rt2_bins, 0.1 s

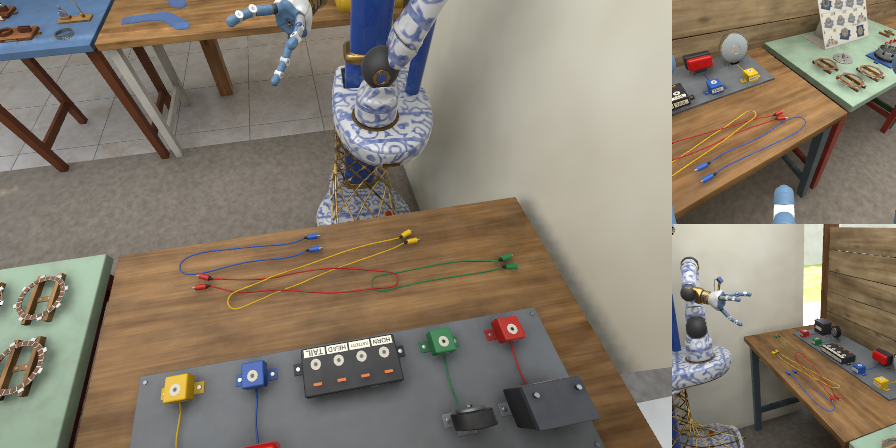R 246 -285 411, 82 -54 -19, -56 -72 -42, 142, tips 0 -82 147, 71 41 147, -71 41 147. Base. Camera 903 -181 764, -52 2 -85, 7 100 -2

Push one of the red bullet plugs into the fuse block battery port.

0 128 128 128 128 128 128 0 128 128 128 128 128 128 128 128 128 135 113 128
